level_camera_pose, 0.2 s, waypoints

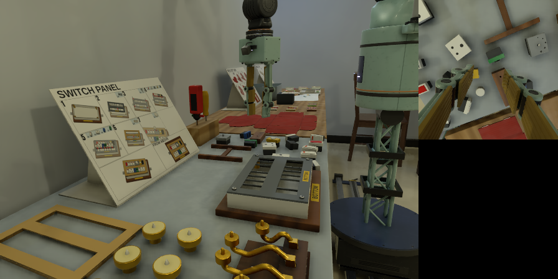R 168 166 980, -1 100 1, -61 -1 79, 57. Base. Camera 304, -1 26 96, 100 5 0
R542541495499600501439499579057 B500500500

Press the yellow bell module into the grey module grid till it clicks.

R551550492500600500425500566057
